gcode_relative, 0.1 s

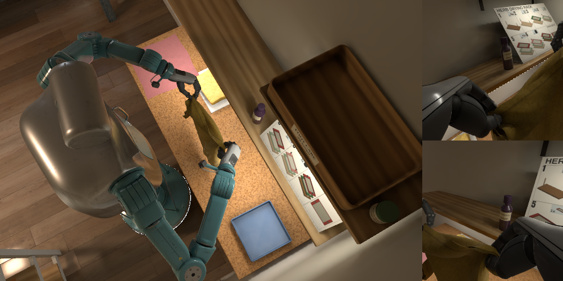R 354 -214 441, 0 62 -79, 100 7 6, 0, tips 13 46 121, 17 56 125, 4 57 125. L 392 33 401, -10 -50 -86, -91 39 -12, 0, tips 16 -45 122, 20 -57 125, 4 -54 124. Base. Camera 108 -497 1698, 17 25 -95, 81 -59 -1

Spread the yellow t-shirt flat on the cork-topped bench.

T1 G91 G1 X0.0 Y0.0 Z0.0 A0.0 B0.0 C0.0 S0.6
T2 G91 G1 X0.6 Y-4.2 Z-14.1 A-1.6 B1.0 C0.0 S0.0
